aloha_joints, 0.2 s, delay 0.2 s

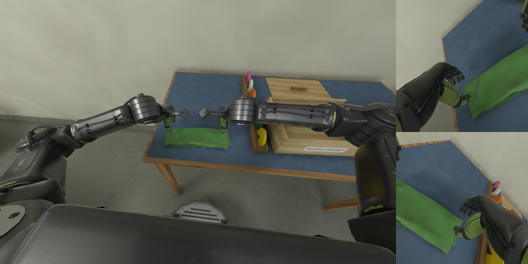R joints 84 32 -93 118 45 -82 85, 461 -56 67, 1 0 -100, 100 9 1, 44, tips 15 19 124, 21 77 126, 4 77 125, -13 78 122, -28 80 110. L joints 55 48 -62 128 37 -92 70, 443 165 65, 1 -1 -100, -100 -4 -1, 43, tips 15 -19 124, 21 -77 126, 4 -77 125, -13 -77 122, -27 -79 109. Torso joints 354. Base. Camera 95 9 513, 59 6 -81, 11 -99 0
[0.967, 0.837, -1.074, 2.242, 0.648, -1.611, 1.220, 0.45, 0.015, -0.019, 0.124, 0.021, -0.077, 0.126, 0.004, -0.077, 0.125, -0.013, -0.077, 0.122, -0.027, -0.079, 0.109, 1.466, 0.565, -1.630, 2.065, 0.785, -1.428, 1.481, 0.45, 0.015, 0.019, 0.124, 0.021, 0.077, 0.126, 0.004, 0.077, 0.125, -0.013, 0.078, 0.122, -0.028, 0.080, 0.110, 0.354, 0.000, 0.000, 0.000]

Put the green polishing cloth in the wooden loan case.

[0.888, 0.836, -1.122, 2.220, 0.546, -1.549, 1.250, 0.47, 0.015, -0.017, 0.125, 0.021, -0.076, 0.126, 0.004, -0.077, 0.126, -0.013, -0.078, 0.122, -0.027, -0.080, 0.109, 1.404, 0.550, -1.691, 2.052, 0.690, -1.414, 1.556, 0.47, 0.015, 0.016, 0.124, 0.021, 0.076, 0.125, 0.004, 0.077, 0.125, -0.013, 0.078, 0.122, -0.028, 0.080, 0.110, 0.354, 0.000, 0.000, 0.000]
